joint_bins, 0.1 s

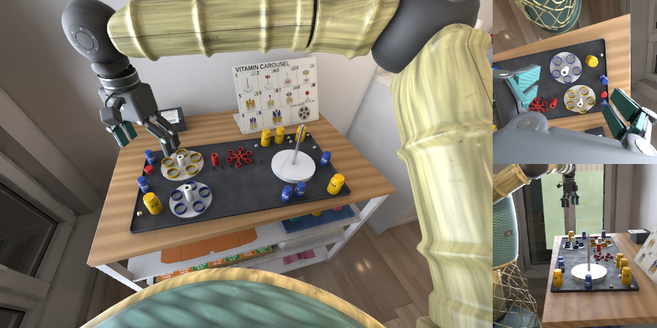R joints 117 -7 95 100 117 87 -73, 409 350 1067, 0 0 -100, 0 100 0, 112. Torso joints 522. Camera 128 23 1372, 67 20 -71, 29 -96 0

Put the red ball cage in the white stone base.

128 128 128 128 128 128 128 255 128
